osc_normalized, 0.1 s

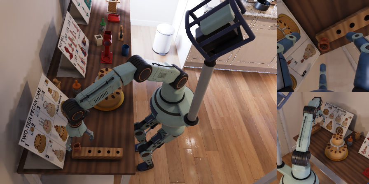R 567 261 144, -1 -2 -100, -34 94 -1, 112, tips 0 -64 147, 56 32 147, -56 32 147. Base. Camera 545 846 1181, -26 -61 -75, -96 24 14

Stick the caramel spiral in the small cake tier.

[0.017, 0.029, -0.018, 0.000, 0.000, 0.000, -0.59, 0.000, 0.000, 0.000, 0.000, 0.000, 0.000, 0.000, 0.000, 0.000, 0.000, 0.000, 0.000]
